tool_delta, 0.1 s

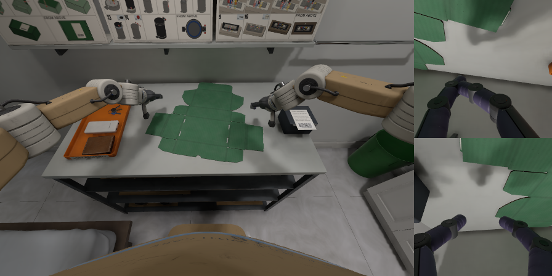R 238 496 515, 0 79 61, -99 -6 8, 43, tips 0 -31 146, 0 29 147. L -250 503 587, 2 69 72, -98 15 -11, 0, tips 0 -25 137, 0 -32 156. Base. Head 0 54. Camera 1374, 0 81 58, 100 0 0

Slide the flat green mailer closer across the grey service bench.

R513499518500500500501t500500500i500500500 L516503515t500493493i500513499 B500500500
